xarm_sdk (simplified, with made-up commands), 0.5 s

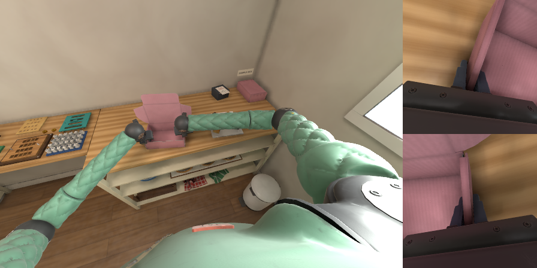R 741 -63 20, 44 -4 -90, -5 -100 2, 13. L 745 175 29, 45 -4 -89, -5 -100 3, 13. Base. Head -15 49. Camera 137 -19 712, 63 -17 -76, -26 -97 0
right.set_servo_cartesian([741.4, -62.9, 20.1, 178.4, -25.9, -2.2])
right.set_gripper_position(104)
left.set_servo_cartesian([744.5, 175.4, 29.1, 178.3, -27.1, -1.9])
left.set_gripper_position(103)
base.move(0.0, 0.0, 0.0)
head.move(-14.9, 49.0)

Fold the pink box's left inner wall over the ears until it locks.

right.set_servo_cartesian([739.8, -59.7, 19.7, 180.1, -27.1, -1.3])
right.set_gripper_position(62)
left.set_servo_cartesian([745.6, 174.2, 7.0, 180.1, -27.0, -1.1])
left.set_gripper_position(67)
head.move(-14.8, 49.0)
